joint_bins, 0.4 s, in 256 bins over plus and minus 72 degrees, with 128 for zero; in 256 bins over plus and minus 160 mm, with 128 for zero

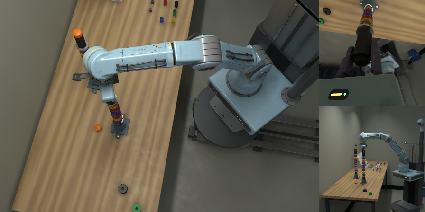R joints 7 38 -27 56 -130 -108 30, 621 -204 1127, 0 -1 -100, -43 -90 1, 35. Torso joints 478. Base. Camera 760 268 2211, -21 -27 -94, -80 60 1

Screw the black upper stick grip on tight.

118 126 113 136 135 130 202 85 128 128 128 128
